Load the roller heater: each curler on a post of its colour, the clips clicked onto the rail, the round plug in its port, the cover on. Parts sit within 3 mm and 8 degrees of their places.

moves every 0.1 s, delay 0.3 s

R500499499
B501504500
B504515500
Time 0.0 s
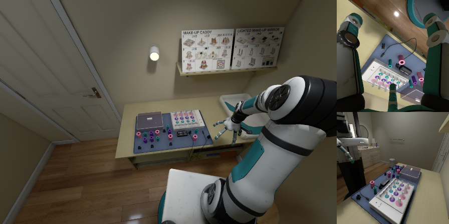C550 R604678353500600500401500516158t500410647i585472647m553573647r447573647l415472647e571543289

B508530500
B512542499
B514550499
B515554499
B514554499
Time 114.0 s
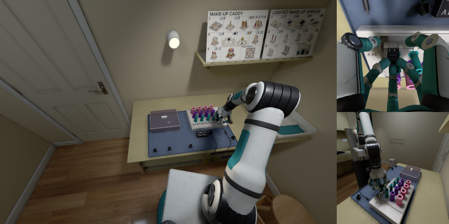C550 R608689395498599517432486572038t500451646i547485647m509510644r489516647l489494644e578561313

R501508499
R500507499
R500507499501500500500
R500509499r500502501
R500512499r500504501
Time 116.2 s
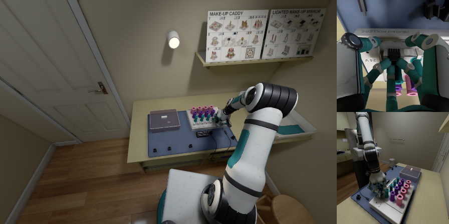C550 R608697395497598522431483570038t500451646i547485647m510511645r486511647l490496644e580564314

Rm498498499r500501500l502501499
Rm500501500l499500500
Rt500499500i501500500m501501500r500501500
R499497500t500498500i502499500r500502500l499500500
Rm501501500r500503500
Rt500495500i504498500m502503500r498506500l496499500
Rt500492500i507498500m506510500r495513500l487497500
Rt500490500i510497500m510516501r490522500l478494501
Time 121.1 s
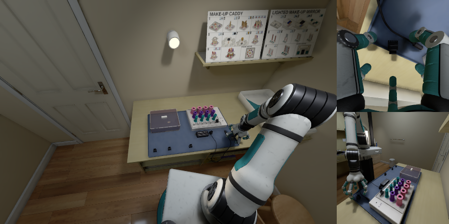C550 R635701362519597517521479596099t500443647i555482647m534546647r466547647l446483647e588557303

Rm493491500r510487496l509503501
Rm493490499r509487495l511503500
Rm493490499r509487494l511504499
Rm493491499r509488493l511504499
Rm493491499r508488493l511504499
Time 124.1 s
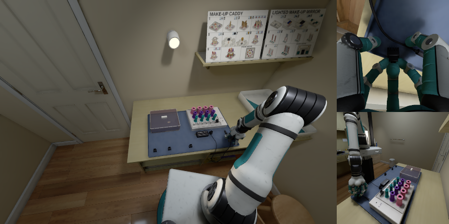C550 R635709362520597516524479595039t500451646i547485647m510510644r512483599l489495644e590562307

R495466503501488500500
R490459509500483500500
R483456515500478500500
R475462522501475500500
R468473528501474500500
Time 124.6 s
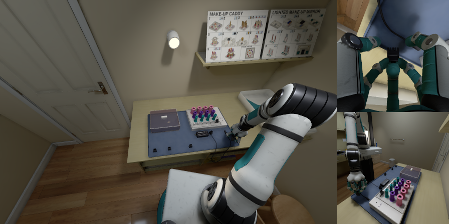C550 R634698363519596519513478597039t500451646i547485647m510510644r512483599l489495644e587556301

R463485532501474500500
R461493534501474500500
R461500534501475500500
R463505533501476500500
R469511527501481500500
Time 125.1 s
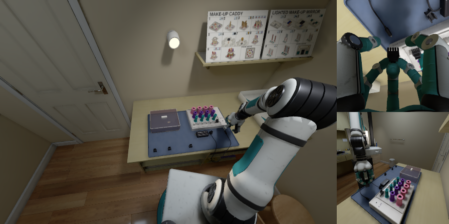C550 R619681376509596526469478592039t500451646i547485647m510510644r512483599l489495644e577549297

R476516521501486500500
R486517512501491501500
R495514504501494501500
R500507500
hold
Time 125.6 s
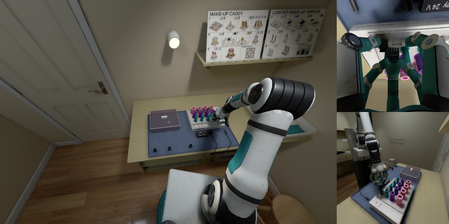C550 R601685392499596528437477574039t500451646i547485647m510510644r512483599l489495644e574554307

hold
R500503498503500502500
R501507497505499503500
R502509497
R501508499
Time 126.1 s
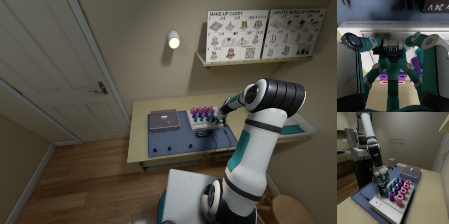C550 R598690394496596529432476569039t500451646i547485647m510510644r512483599l489495644e575557309

R500508499
R500508499
R501509499
R500510499
R500509499
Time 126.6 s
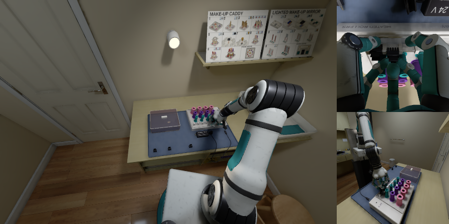C550 R599694394493594533432472567039t500451646i547485647m510510644r512483599l489495644e577559311

R500511498
hold
hold
R499505499
R499501499
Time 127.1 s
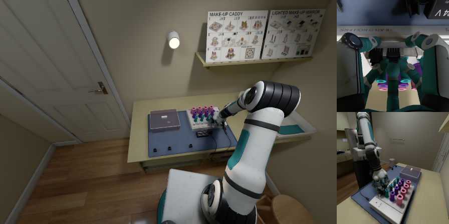C550 R599698395494594534432471567040t500451646i547485647m510511644r512483599l489496643e578561313

R499497499
R499495499
hold
hold
hold
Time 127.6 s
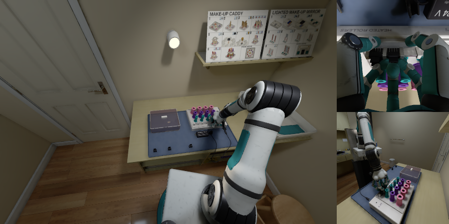C550 R599697394494594533432472568040t500451646i547485647m509511644r512483599l489496643e577560312

Rm504506500l493498500
hold
hold
Rm504506500l493498500
Rm502503501l497499501
Rm500501502l499500503
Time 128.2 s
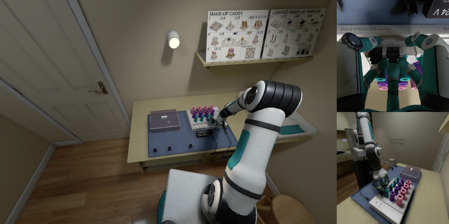C550 R599696394494594533432472567042t500451646i547485647m512514643r512483599l484494643e577560312

Rl503502501
Rl505503501
Rl504503501
Rl500501502
Rm499500500l497499502
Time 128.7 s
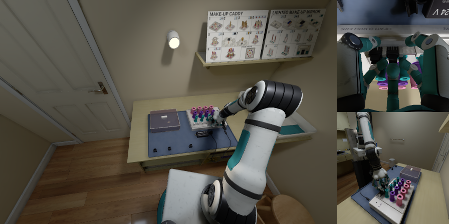C550 R599696394494594533432472567045t500451647i547485647m514517646r512483599l483494644e577560312

Rl494498501
R499498499l492497501
R498492497l493497500
R494486493499500500500l493497500
R485486484497501500500l499500500
R476488476497501499500m500500501l503501501
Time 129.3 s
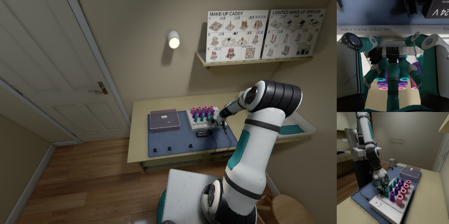C550 R598696394494594533432472567044t500451647i547485647m513517646r512483599l483494646e577560312

R468493470496501499500l505502501
R464497466494501499500
R463499465494501499500
R463499464494501499500
R463499464493501500500
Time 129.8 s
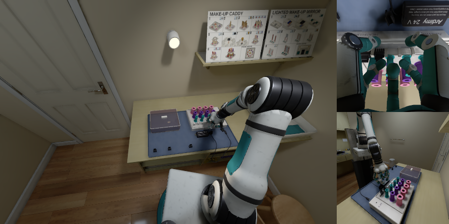C550 R588690384495596529433476570044t500451647i547485647m513517646r512483599l480493647e570552305

R463499464493501500500
R463500465493501499500
R464500465493501499500
R464503464493501499500
R465507466494501500500
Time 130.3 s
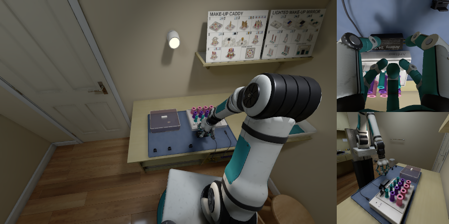C550 R568690364497598517434485574044t500451647i547485647m513517647r512483599l482494647e560545296

R471514472495501500500
R480518479
R489518488498500500500
R496514494
R500507498499500501500
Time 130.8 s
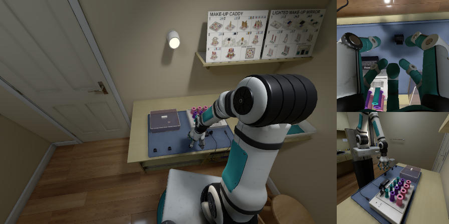C550 R549694346500600506435496576044t500451647i547485647m513517647r512483599l482494647e551542293

hold
R501499499
hold
R500501499
R501505499500498500500
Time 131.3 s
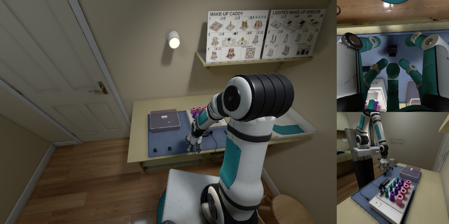C550 R546700343500600504435497576044t500451647i547485647m513517647r512483599l482494647e549545298

R502510499500496500500
R502513499500497500500
R501513499
R501511500
R501508499
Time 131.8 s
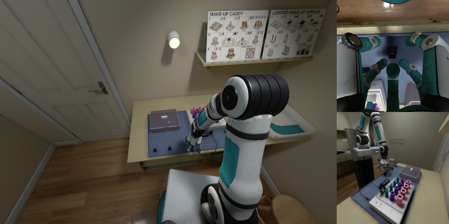C550 R546703343500600503433497574044t500451647i547485647m513517647r512483599l482494647e549547301

hold
hold
hold
hold
hold
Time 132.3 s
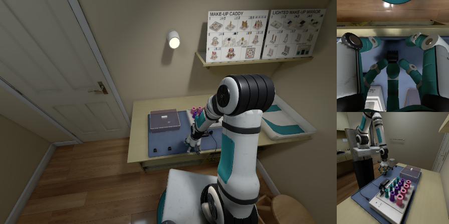C550 R546708343500600503432497573044t500451647i547485647m513517647r512483599l482494647e549550305

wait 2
Rm495493499l510504497
Rm491488492l514505492
Rm491488492l514505492
Rm491488491l514505491
Rm489490491l513506491
Rm488491491l513507491
Rl512508491
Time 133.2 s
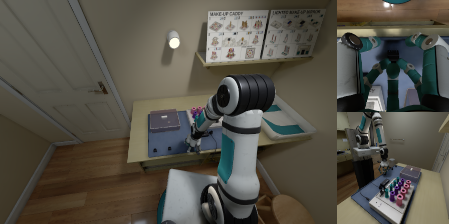C550 R546708343500600503432497573040t500451647i547485647m510512645r512483599l489496644e549550305

hold
hold
R502494500
R503486501
R505477504
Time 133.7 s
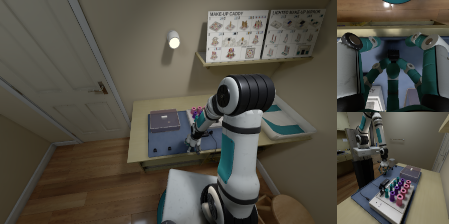C550 R546708343500600503432497573040t500451646i547485647m510510644r512483599l490494644e549550305

R509472508
R517471518501499500500
R525473527
R529479532
R531487534501500500500
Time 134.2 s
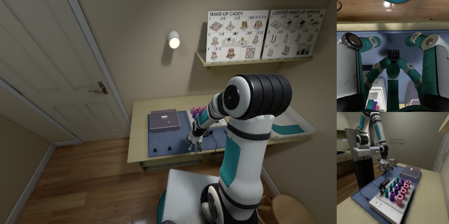C550 R548699345500600504432497573040t500451646i547485647m510510644r512483599l490494644e551545298

R533493536
R534496536
R533497536501500500500
R533498536
R533499535
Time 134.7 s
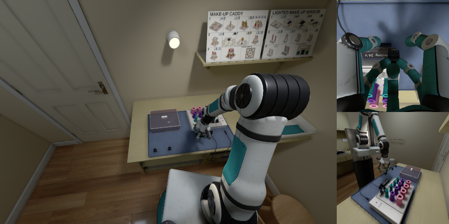C550 R564690363499600505432496573040t500451646i547485647m510510644r512483599l490494644e558546299

R532500535
R529499531502500500500
R524499525
R518499518
R511499512
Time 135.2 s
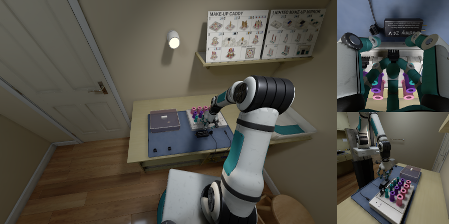C550 R581690384499600505432495573040t500451646i547485647m510510644r512483599l490494644e566555310

R505499505
R502499500
hold
hold
R500503499502497499500
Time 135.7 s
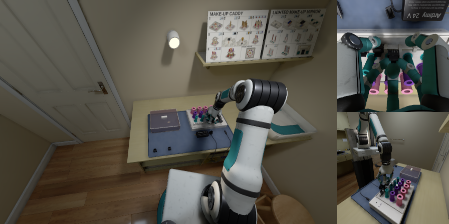C550 R589690393499600507432494573040t500451646i547485647m510510644r512483599l490494644e570560314

R501507499503495499500
R501508499
R501508499500499500500
R500508499
R500509499
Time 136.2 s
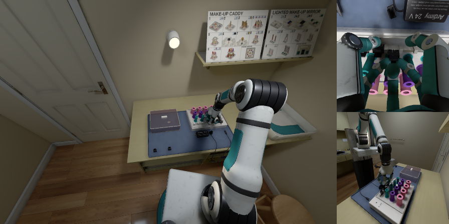C550 R590691393500600509429493570040t500451646i547485647m510510644r512483599l490494644e570560314

R500510499
R500510499
R500509498
R500511498
R500511498
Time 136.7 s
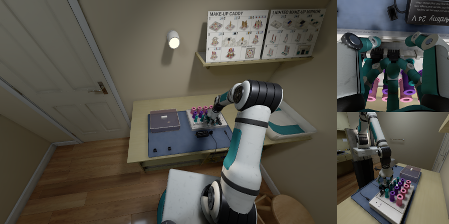C550 R590696393499600509428493569040t500451646i547485647m510510644r512483599l490494644e570563317

hold
R500506497
R500502497
R500499498
R500496498
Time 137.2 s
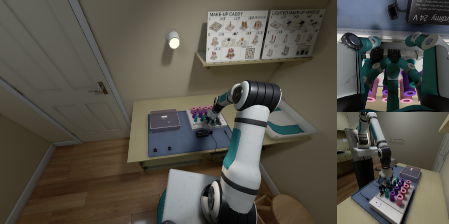C550 R590697394500599510428493569040t500451646i547485647m511510643r512483599l491494643e571563318

R501496498500500501500l512508491
hold
Rl513508490
Rm489490491
R500497499t500488500i513496500m502503499l496499499
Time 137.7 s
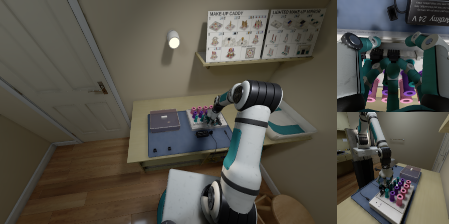C550 R590697393499600509428493569040t500451646i547485647m509511644r512483599l490494644e570563317

Ri516495500m504506500l493498500
hold
Rt500496500i510497501m504506500l493498500
Ri507498501m502504501l494499501
Ri506498501m501501501l491498502
Ri506498501m500500501l489498504
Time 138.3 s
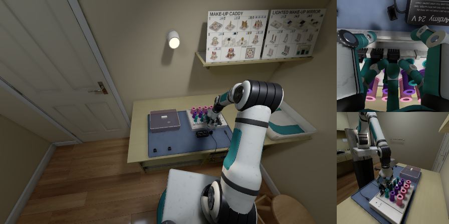C550 R590696393499600509428493569051t500440646i561480647m513516643r512483599l485493643e570562317

Ri506498500l488498505
Ri506498500m499499500l488498505
Ri506498500l490498505
Ri506498500l491499505
Ri505498499l492499504
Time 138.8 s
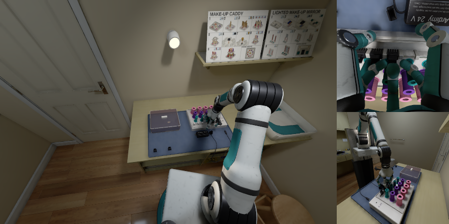C550 R590696393499600509428493569053t500439647i571477648m514518644r512483599l481493643e571562317

Ri506498499
R502500500i506498499l492499504
R502499499501502500500l492498504
R502497498501505500500i504498499
R502495495501509500500l491497504
R502494490501512499500l493496503
